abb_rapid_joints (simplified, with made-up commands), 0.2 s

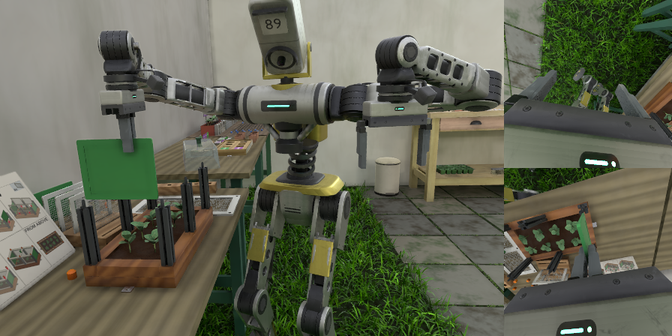R joints 105 19 -86 54 -83 105 -77, 563 -152 337, 0 0 -100, 92 39 0, 4. L joints 114 80 -94 115 -77 106 -113, 350 361 292, 0 0 -100, 50 -87 0, 110. Torso joints 396. Base. Camera 1095 456 457, -85 -48 -23, -48 87 -5
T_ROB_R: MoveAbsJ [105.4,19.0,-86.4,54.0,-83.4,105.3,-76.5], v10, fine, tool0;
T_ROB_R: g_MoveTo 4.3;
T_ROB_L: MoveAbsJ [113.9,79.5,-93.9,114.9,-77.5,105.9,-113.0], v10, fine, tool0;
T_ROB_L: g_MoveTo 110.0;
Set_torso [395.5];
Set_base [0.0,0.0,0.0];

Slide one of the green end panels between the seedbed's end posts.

T_ROB_R: MoveAbsJ [104.2,19.9,-86.7,55.8,-83.7,104.2,-75.7], v60, fine, tool0;
T_ROB_R: g_MoveTo 0.0;
Set_base [-0.1,0.0,0.0];
